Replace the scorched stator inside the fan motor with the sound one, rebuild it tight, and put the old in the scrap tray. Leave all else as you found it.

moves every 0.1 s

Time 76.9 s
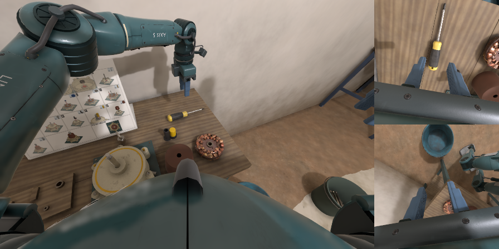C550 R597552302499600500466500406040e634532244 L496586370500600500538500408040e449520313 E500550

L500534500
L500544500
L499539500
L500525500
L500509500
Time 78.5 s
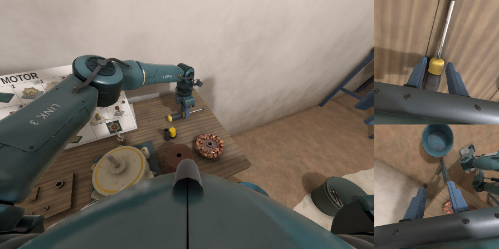C550 R597552302500600500466500406040e634532244 L496621369500600500543500410036e453540314 E500550

L499505500
hold
L500500500500500500464
hold
hold
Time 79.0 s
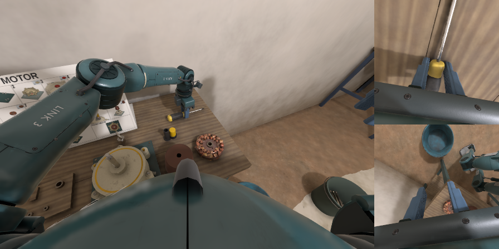C550 R597552302499600500466500406040e634532244 L496622369500600500543500410027e453541314 E500550

hold
hold
hold
L500488500
L500475499500502500500
L499466496500510502500
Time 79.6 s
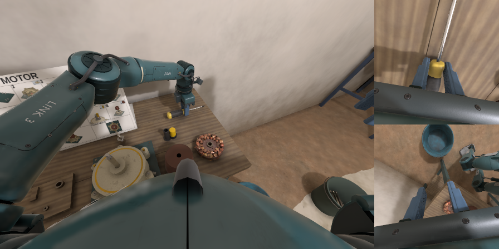C550 R597552302499600500466500406040e634532244 L496615369499600500541500409026e452537314 E500550

L498466491499520504500
L497469487498530506500
L496473485498536507500
L496477484500538508500
L496477484501539508500
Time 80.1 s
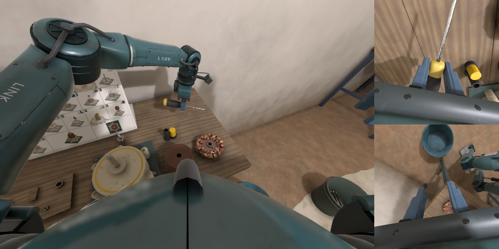C550 R597552302499600500466500406040e634532244 L494601362488599503483501401026e448525313 E500550

L496477485502539508500
L497477485503539507500
L498477486504538507500
R497498501501497500514 L498476486505538506500e486472491
R481490508507484499500 L499476486506539505500
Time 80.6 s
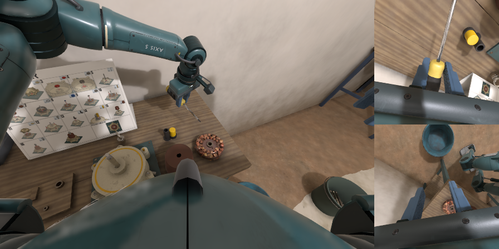C550 R597551302499600501467500405045e634532245 L493590355483597519428501431026e441511310 E500550

R463480516513470497500 L499477486506539505500
R453474520516462498500 L500477486507538504500
R451474521517461500500 L501477487507538502500
R450474520517461503500 L502476486507539501500
R449474519516461505500e493485518 L502476485507539500500
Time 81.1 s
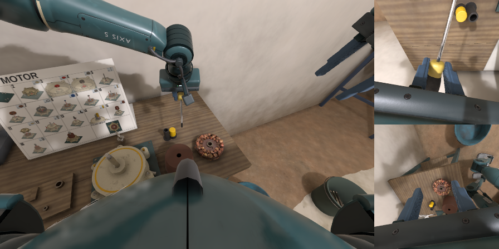C550 R571538312489596527535529411054e631524256 L493576347501592540400500502026e428501304 E500550

R449473518515461508500 L502477484508539499500
R449473517514461510500 L503476484508539498500e463496484
R448472516513461512500 L503476483507538497500e462501484
R448472515512461513500 L503476482506538496500e461508485
R448472514509461514500 L503477481506539495500e462515486
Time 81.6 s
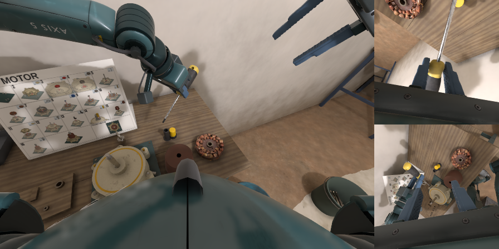C550 R546526320454585527572553456054e626518268 L495565339531586541420500561026e408500296 E500550

R449474513507462515500 L503477481505540494500e465520488
R450484511505467514500 L503476480504539494500
R451497508503473512500 L502476479504539493500
R455515504501484507500 L502476478503539493500
R461528502 L501478479501537493500
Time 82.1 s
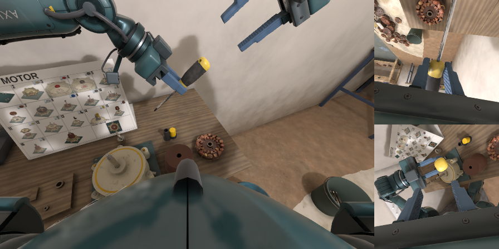C550 R520521324429571500571571499054e614519286 L496553328561578513479500598026e393512292 E500550

R477523500 L501485486501525495500
hold
hold
hold
R500500500
hold
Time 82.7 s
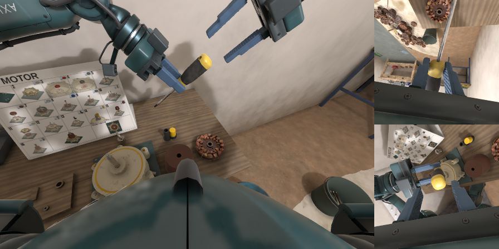C550 R514527324429571500571571500054e613521288 L496549324566575500500500600026e393517293 E500550

hold
R499501501
hold
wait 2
B499501501
B497504509
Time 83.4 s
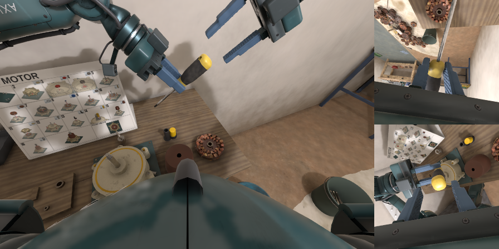C550 R514528325429571500571571500054e612521289 L496549324566575500500500600026e393517293 E500550

B491510524
B485516542
B479521556
B476525565
B474527569
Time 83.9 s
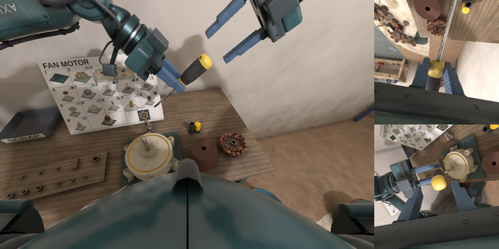C550 R514528325429571500571571500054e615521287 L496549324566575500500500600026e396517297 E500550

B474527569
B476524563
B481520552
B487514537
B493507519
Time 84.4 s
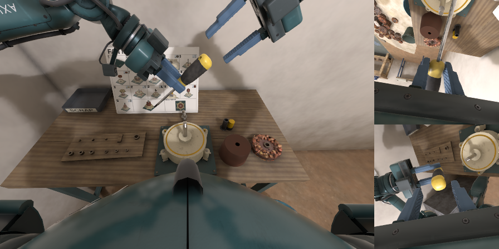C550 R514527325429571500571571500054e613521289 L496549324566575500500499600026e393517293 E500550

hold
hold
hold
hold
hold
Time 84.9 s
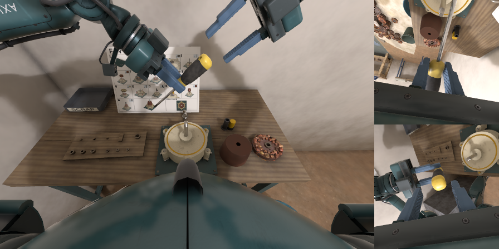C550 R514528325429571500571571500054e613521289 L496549324566575500500500600026e393517293 E500550

hold
R499501500
R494508498
R487517496
R482522497
R479523499
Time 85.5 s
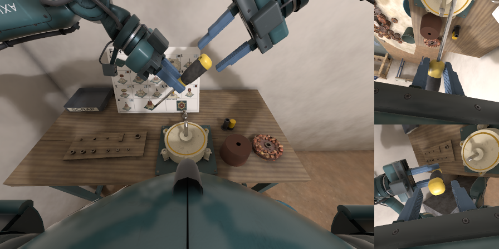C550 R509533324429571500571571500054e611523290 L496549324566575500500500600026e393517293 E500550

R477523500
R477523500
R479520500
R483517500
R488512500
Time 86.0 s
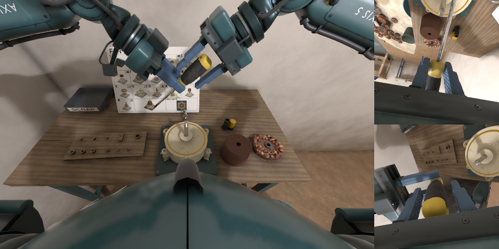C550 R498544323429571500571571500054e606525296 L496549324566575500500500600026e393517293 E500550

R492508500
R496504500
hold
R500500500
R500500500500500500460
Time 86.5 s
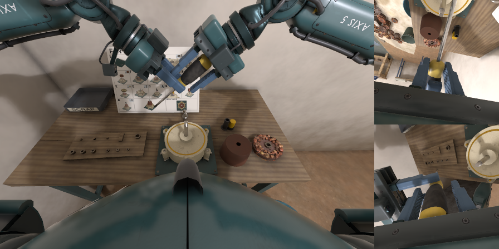C550 R496547323429571500571571500054e605526297 L496549324566575500500500600026e393517293 E500550

R500500500500500500460
R500500500500500500460
R500500500500500500460
hold
hold
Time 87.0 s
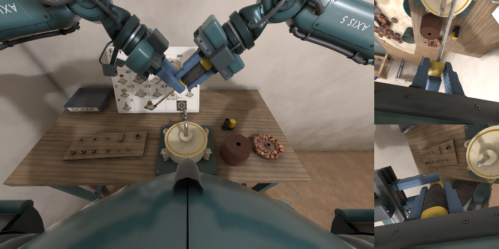C550 R496547323429571500571571500029e605526297 L496549324566575500500500600026e393517293 E500550

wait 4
R501500500
hold
hold
hold
L499500500500500500518
hold
hold
hold
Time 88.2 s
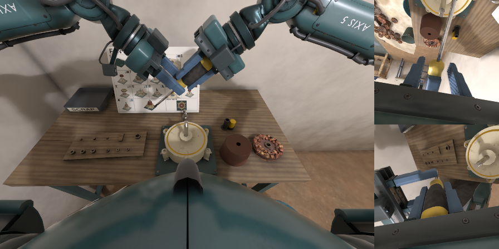C550 R496547323429571500571571500029e605526297 L496549324566575500500500600043e393517293 E500550

hold
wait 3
L488485500
L474472499
L461473494500498503500
R500500500500503499500e501494498 L456486488500497507500
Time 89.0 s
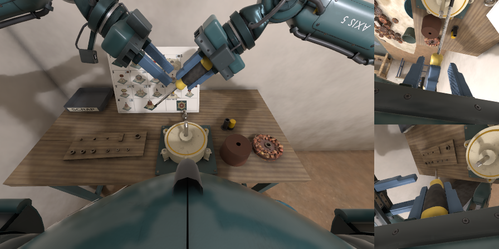C550 R496547323429571500571571500029e605526297 L487541323565576501499500600044e387516288 E500550

R503502501499515497500e505485493 L453497483500496510500
R505504502498529495500 L451505480499495512500
R507506501498536495500 L450509479499494513500
R507506501497538495500 L449510479499494513500
R508506501495538495500 L449510481499494512500e481509467
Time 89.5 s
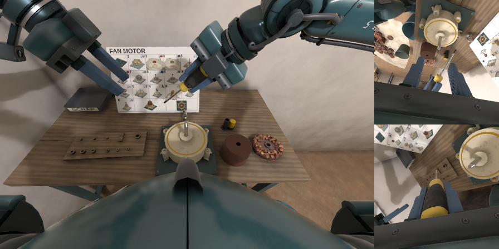C550 R499549325443576531567565464029e605515293 L461542314548587505490499599044e375518271 E500550

R509506500494538495500 L448509483498494512500e483509467
R509507499494538495500 L447509486497494513500
R510507499493538496500e470472505 L446509488497494513500
R510507499493538497500e469474505 L445509489497493514500
R510506497493539498500e468478505 L445509490497493515500
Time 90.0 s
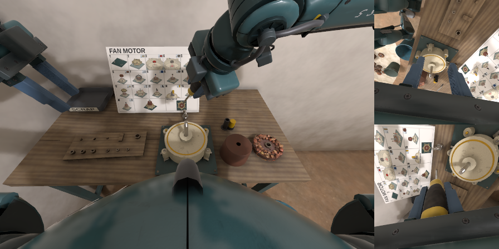C550 R504552325475583551536556426029e592500295 L437546306530595506480500598044e368524256 E500550

R510506496493539499500e468482505 L445508492496493515500
R509506496493537500500e471486504 L446508494496493514500
R507505496494532500500 L454507496496495512500
R506504496495526501500 L462506497497496510500
R506503496495523501500 L467505497497496509500
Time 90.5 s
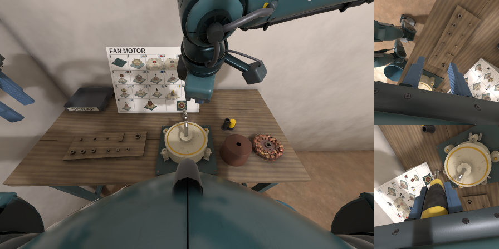C550 R509554323510588546480547414029e579493297 L409551302506600501469500595044e366529248 E500550

R506504496495526502500 L476503498498497506500
R506505495494532502500 L488502499
R507506493494536503500 L497501500
R507506493495538504500e490498501
R506505493495538504500e493498501 Le500496499
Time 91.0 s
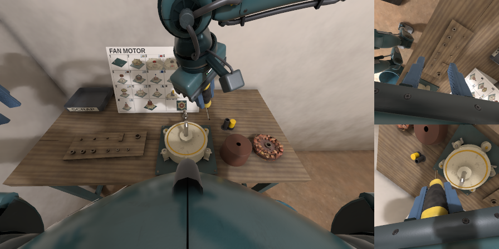C550 R512557319527592527433538436029e573493299 L402552302500600500466500594044e366531246 E500550

R505505493496538505500e497500501
R504505493497538506500e501501501
R504505494497538506500e504502500
R504504494498538506500
R503505494499538506500
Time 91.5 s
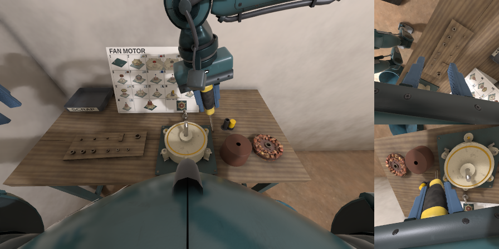C550 R515560316528596505405528487029e573493299 L402552302500600500466500594044e366530246 E500550

R503504494500538506500
R503505495501538506500
R503505495501538505500
R502505496502538505500
R502504497503538505500e512492490
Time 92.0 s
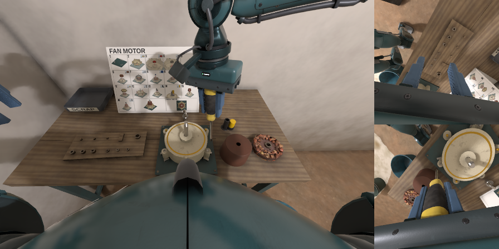C550 R516562314516598492416518552029e580493297 L402552302501600500466500594044e366530246 E500550

R502504497504539504500
R502504497504538503500 L500500500
R503505497504538503500
R502505498505538502500
R502505499505538501500
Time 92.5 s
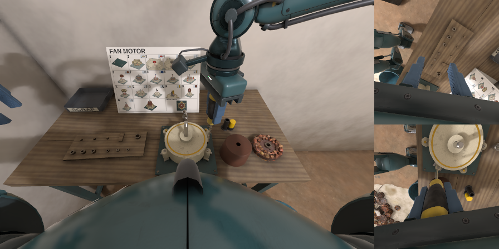C550 R518566312503600496475505597029e585488290 L402552302500600500466500594044e365530246 E500550

R503513499504532500500
R503526498503522500500
R503526498501512500500
R501514499
hold
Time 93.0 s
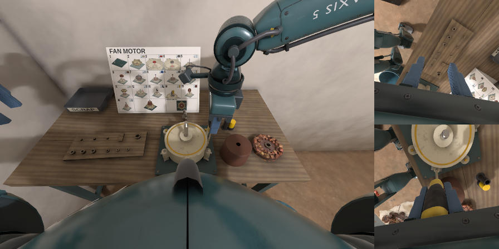C550 R519575311502600500510500599029e583486290 L402552302500600500466500594044e366530246 E500550

hold
R501500500
R503503499
R506507499500500501500
R504508499
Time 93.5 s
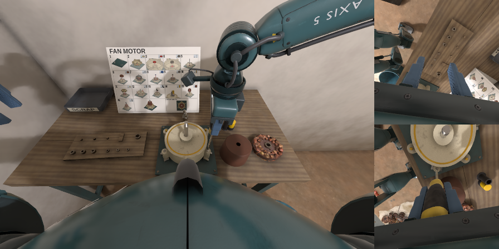C550 R520576311501600500510500600029e584487290 L402552302501600500466500594044e366530246 E500550

R502507500
R500506500
R500505500
hold
hold
R500503500
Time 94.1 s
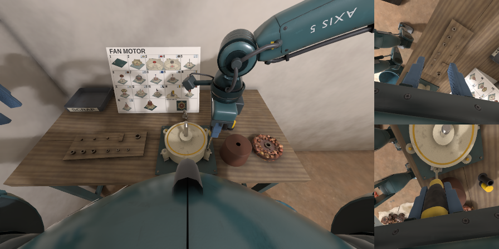C550 R521579311501600500510499600029e584488291 L402552302500600500466500594044e366530246 E500550

R500504500
hold
hold
hold
R500504500500496499500
R500504500500476499500
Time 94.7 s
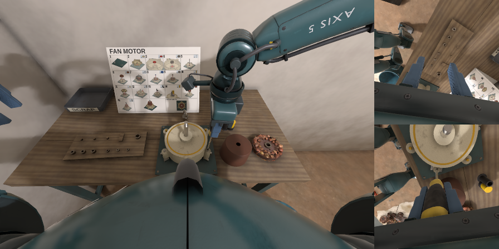C550 R521579311501600501504499600029e584488291 L402552302501600500466500594044e366530246 E500550

R500504501500454499500
R501504501500441499500
R501504501500438500500e508517508
R501504501501438500500
R501504500501439499500
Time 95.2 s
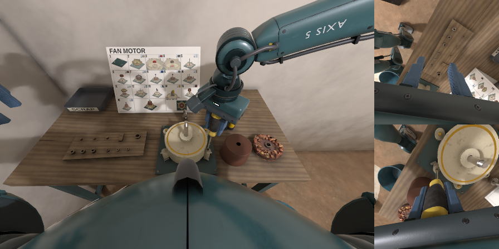C550 R520579312502600500422501563029e588495295 L402552302501600500466500594044e366530246 E500550

R501504501501439499500
R502504501500442499500
R502504501500462499500
R502504500500485499500
hold
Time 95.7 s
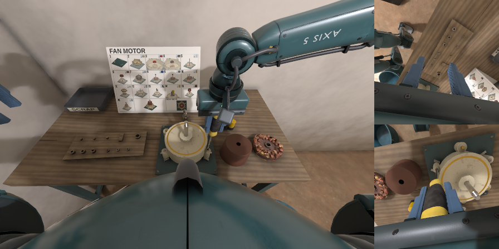C550 R520579312501600501400502491029e591501297 L402552302501600500466500594044e366530246 E500550

hold
R502504500500478499500e499502502
R502504500500456499500e500507504
R501504500501445498500e501512506
R501504500501445498500e502511505
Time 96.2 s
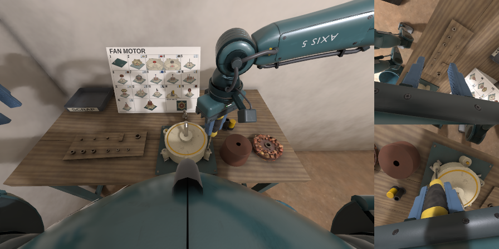C550 R520579312502600501417502445029e591504298 L402552302501600500466500594044e366530246 E500550

R502504500500445499500e502511504
R502505501500445499500e502511504
R502505500501444499500e501511504
R502505500501444498500e500511505
R502505500501444498500e501512505
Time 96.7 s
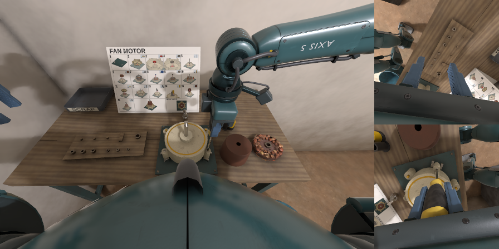C550 R519579312501600501500501400029e593509300 L402552302501600500466500594044e366530246 E500550

R503505500501445499500e501510503
R503505500501445499500
R503505500501445498500
R502505501501444498500
R503505501500444498500e500508503
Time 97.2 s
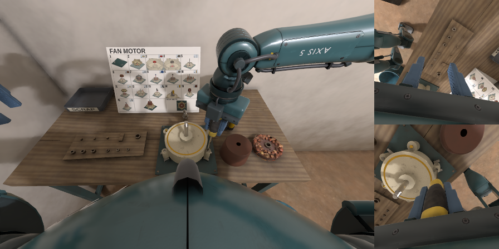C550 R520579311501600501589500454029e594514301 L402552302501600500466500594044e366530246 E500550

R503505501501444498500e500506502
R503505500501445499500e501508502
R503505500501445498500e500509503
R503505501501448498500e499509503
R503505501500466498500e499506502
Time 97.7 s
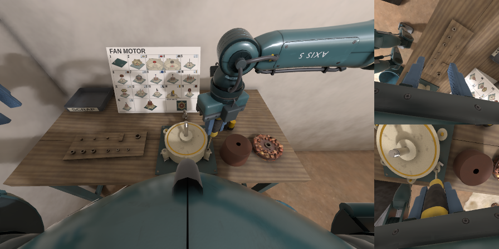C550 R520578311500600501590500544029e595518302 L402552302501600500466500594044e366530246 E500550

hold
hold
hold
R500501499
R499496498500503498500
R498495498500523498500
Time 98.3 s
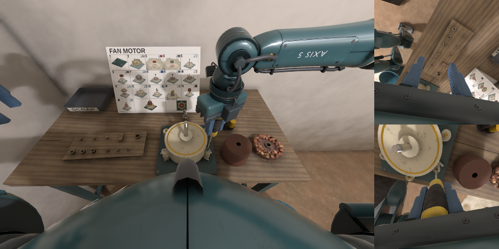C550 R519578311501600501588499548029e594518302 L402552302500600500466500594044e366530246 E500550

R499497499500546499500
R499499500500558500500e500488497
R500500501500560501500
R500500501500560501500
R500500500499560500500e498489497
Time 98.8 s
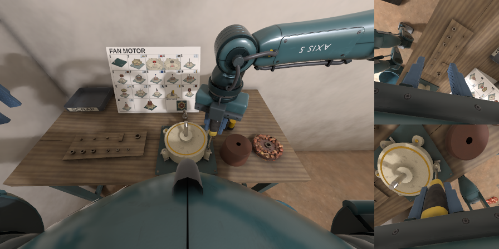C550 R519577311502600501589499455029e593513301 L402552302500600500466500594044e366530246 E500550

R500499500499560500500
R500499501500560500500
R500500501500560500500
R500500501500560500500e497489497
R500500501500560500500
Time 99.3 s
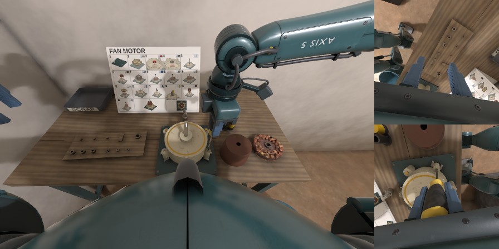C550 R519577311502600501502501400029e592508299 L402552302500600500466500594044e366530246 E500550

R500500500500560500500
R500500500500560500500e496487495
R501500501500560500500
R501500501500560500500
R501500500499560500500e495485494
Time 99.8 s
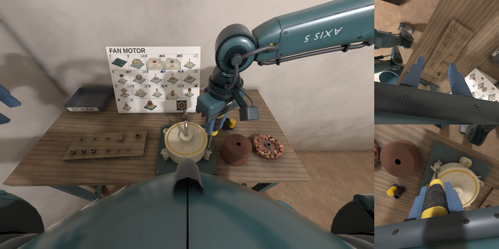C550 R520577312503600501413503451029e590501297 L402552302501600500466500594044e366530246 E500550

R500500500499560500500
R500499500500560500500
R500499500500560500500
R501500500500560500500
R501500500499560500500e491483492
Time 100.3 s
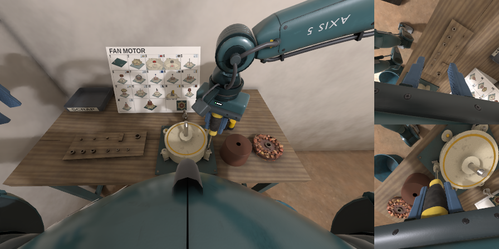C550 R520577312502600501416502554029e587494294 L402552302500600500466500594044e366530246 E500550

R500500499499556500500
R500502500500536500500
R500504500500514500500
R500504500
R500505500500496500500
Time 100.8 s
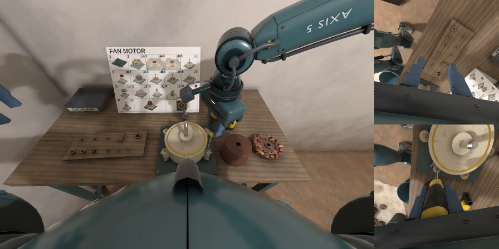C550 R520579312502600500456501590029e584489292 L402552302500600500466500594044e366530246 E500550

R500504500500476500500
R500504500500454500500
R501504500500442500500
R501504500500439500500e508516508
R500504500500438500500e506515507
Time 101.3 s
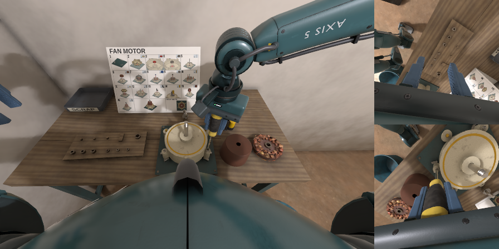C550 R520579312502600501407502536029e588495295 L402552302501600500466500594044e366530246 E500550

R500504500500438500500e505515507
R500504499500439500500
R500504499500439500500
R500504499500439500500
R501504499500439500500e504514505
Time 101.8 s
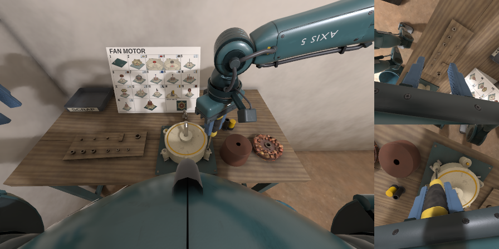C550 R519579312502600501425503434029e590503298 L402552302501600500466500594044e366530246 E500550

R501504499500439500500e504512504
R501504499500439500500e504513504
R500504499500439499500e503514505
R500504499500438499500e502513505
R501504499500438500500e503513504
